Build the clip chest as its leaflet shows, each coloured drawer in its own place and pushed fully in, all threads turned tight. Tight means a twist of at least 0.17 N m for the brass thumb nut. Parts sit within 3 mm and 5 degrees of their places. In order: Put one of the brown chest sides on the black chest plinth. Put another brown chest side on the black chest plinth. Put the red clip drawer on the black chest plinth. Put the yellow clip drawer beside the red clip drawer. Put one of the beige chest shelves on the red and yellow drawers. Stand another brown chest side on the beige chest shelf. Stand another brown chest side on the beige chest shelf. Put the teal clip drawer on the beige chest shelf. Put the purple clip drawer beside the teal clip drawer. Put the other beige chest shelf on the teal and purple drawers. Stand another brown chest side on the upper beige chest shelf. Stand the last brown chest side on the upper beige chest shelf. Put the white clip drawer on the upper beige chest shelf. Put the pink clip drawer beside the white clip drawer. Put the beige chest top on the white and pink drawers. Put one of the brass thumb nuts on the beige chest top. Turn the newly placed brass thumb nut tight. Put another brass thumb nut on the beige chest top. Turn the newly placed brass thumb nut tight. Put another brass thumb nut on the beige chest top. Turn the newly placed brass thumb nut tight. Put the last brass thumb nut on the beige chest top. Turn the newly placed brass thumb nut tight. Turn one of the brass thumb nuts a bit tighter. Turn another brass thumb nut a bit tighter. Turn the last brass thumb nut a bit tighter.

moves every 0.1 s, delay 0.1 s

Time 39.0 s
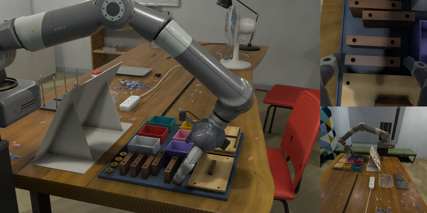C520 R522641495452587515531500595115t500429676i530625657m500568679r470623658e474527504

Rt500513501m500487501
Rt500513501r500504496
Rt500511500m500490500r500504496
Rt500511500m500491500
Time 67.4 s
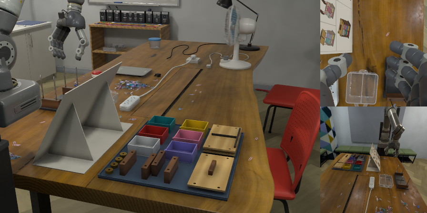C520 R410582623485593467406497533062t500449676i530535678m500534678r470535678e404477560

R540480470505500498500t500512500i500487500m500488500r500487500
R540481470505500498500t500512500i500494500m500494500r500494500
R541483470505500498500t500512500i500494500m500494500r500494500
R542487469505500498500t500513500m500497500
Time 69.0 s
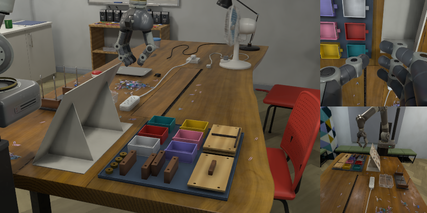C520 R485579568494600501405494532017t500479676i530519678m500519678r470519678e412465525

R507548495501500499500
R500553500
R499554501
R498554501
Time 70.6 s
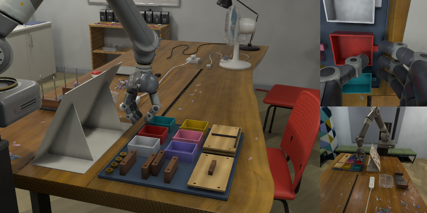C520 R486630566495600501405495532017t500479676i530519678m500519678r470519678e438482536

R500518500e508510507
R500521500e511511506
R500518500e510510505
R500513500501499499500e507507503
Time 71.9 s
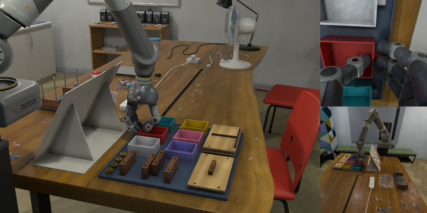C520 R486640566495600502405495531009t500483676i530514678m500515678r470514678e443488540

Rt500505500i500494500m500495500r500494500
Rt500505500i500495500m500494500r500495500
Rt500503499i500498499m500498499r500498499
Rt500510495i500495497m500496497r500495497
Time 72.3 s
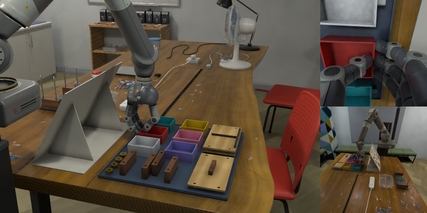C520 R486640566495600502405495531000t500486677i530510679m500510679r470510679e443488540

Rt500516491i500491495m500493496r500491495
R500499500t500518490i500490495m500492496r500490495
R500492500i500490496m500492497r500490496
R500483500t500517492m500492497
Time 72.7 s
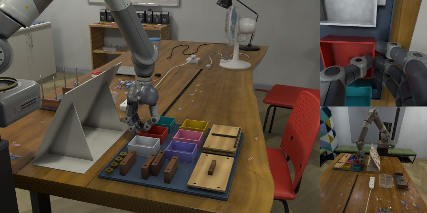C520 R486640566495600502405495531000t500488675i530509678m500509677r470509678e442487539

R500469500
R500457500
R500449500
R500446500
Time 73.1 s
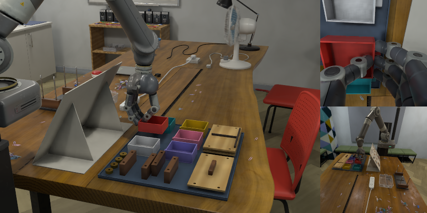C520 R486625566495600502405495531000t500488675i530509678m500509677r470509678e433478534

R500445501
R499445502
R494446506
R488448511
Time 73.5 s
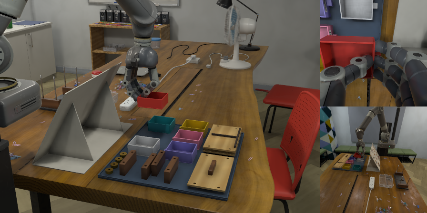C520 R486603567496600502405495531000t500488675i530509678m500509677r470509678e422470529

R481452517
R475456522
R473458524
R472460525
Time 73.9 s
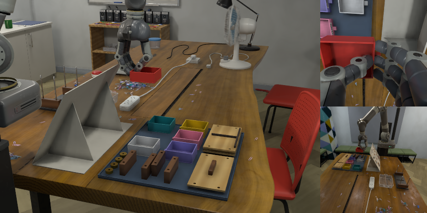C520 R477579575496600502405495531000t500488675i530509678m500509677r470509678e406463524

R468468528
R463479533
R459489536500501501500
R458495536
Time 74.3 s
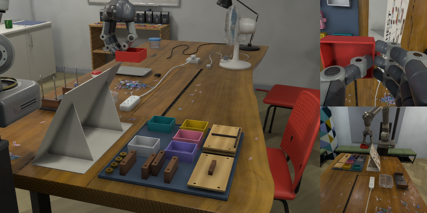C520 R462567588496600502405495531000t500488675i530509678m500509677r470509678e398461523

R458498535
R458499536500500500500
R459500536
R459502536
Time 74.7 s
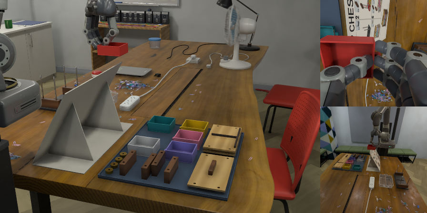C520 R445566602496600502405495532000t500488675i530509678m500509677r470509678e396461525

R459508535
R460514534
R461517534501501500500
R461518534
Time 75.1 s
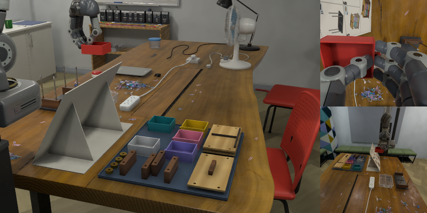C520 R425571619496600501405495532000t500488675i530509678m500509677r470509678e397464534

R461518533
R461519533
R461519534
R461520534
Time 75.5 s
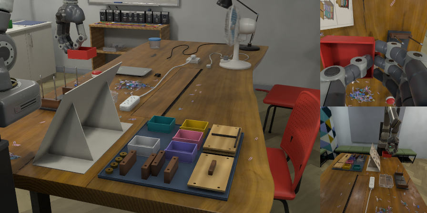C520 R407579634496600501406495533000t500488675i530509678m500509677r470509678e398468547

R461520533
R462520533501501501500
R462520533
R462520533
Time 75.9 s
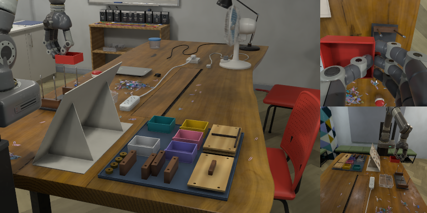C520 R390588649495600501406495534000t500488675i530509678m500509677r470509678e396476562

R464519532
R468518529
R477514521501500500500
R486508513
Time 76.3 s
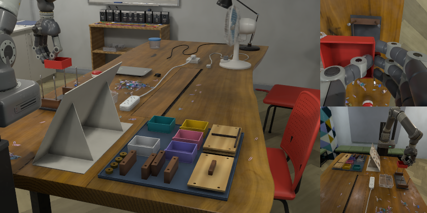C520 R375597662495600501406495534000t500488675i530509678m500509677r470509678e391485574

R494502506
hold
hold
hold
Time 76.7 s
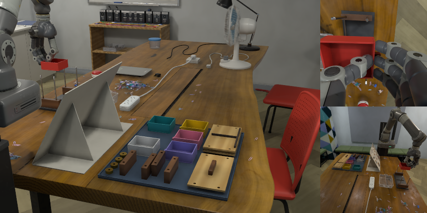C520 R372598665495600502406495534000t500488675i530509678m500509677r470509678e390486576

R503501506
R506502514
R510504525500500501500
R512506531
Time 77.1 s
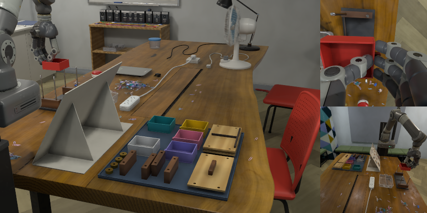C520 R374598669495600502406494534000t500488675i530509678m500509677r470509678e391491580

R511515526
R507524518501500501500
R503531509
R501536502i500490496m500493498r500489496
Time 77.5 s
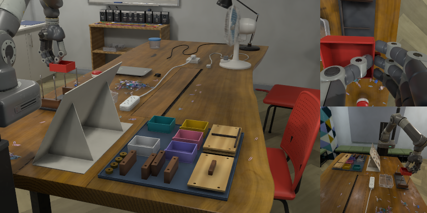C520 R378607679493600502406493534000t500488675i530509678m500509677r470509678e393501588

R500538499
R500537500
R501534500
R500530499
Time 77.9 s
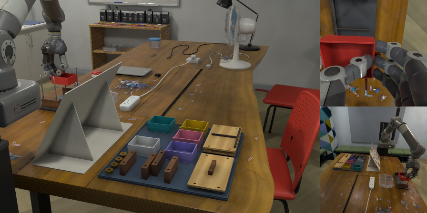C520 R378623679493600502406493534000t500488675i530509678m500509678r470508678e394508592

R500525500
R500521502
R501518502
R501515501
